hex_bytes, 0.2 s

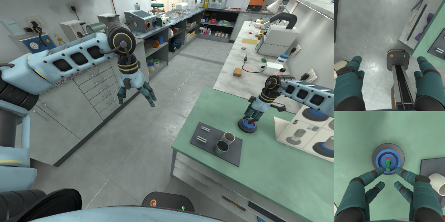R 461 493 381, 0 100 -2, -57 -1 -82, 21, tips 19 -18 131, 19 19 131, -19 18 131, -19 -19 131. L -121 319 336, 0 100 0, 99 0 -12, 112, tips 19 66 131, 19 -66 131, -19 -66 131, -19 66 131. Base. Camera 577, 0 76 65, 100 0 0

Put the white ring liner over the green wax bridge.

7C28C07A58058026E48EE80076F7FD80087B7FF80089180080077E800800800800800800800000800800800800800800800800800800800800800800800
